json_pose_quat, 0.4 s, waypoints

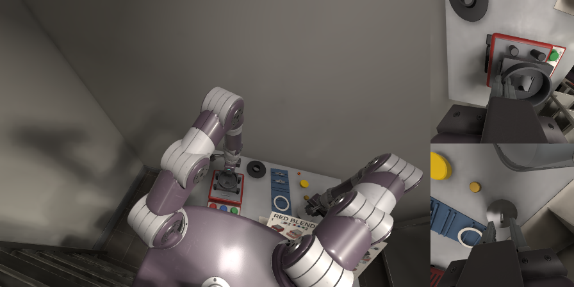R 360 -398 81, 2 -1 -100, -63 -78 -1, 32. L 401 55 208, 0 0 -100, -100 -9 0, 6. Base. Camera 14 18 972, 57 16 -81, 28 -96 0
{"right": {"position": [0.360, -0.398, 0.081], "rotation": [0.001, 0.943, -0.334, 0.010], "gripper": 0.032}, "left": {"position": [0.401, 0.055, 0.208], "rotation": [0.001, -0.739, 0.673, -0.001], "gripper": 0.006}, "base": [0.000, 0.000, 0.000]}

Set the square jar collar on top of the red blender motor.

{"right": {"position": [0.360, -0.398, 0.082], "rotation": [0.000, 0.943, -0.334, 0.009]}, "left": {"position": [0.400, 0.055, 0.198], "rotation": [0.001, -0.739, 0.673, 0.000], "gripper": 0.000}}
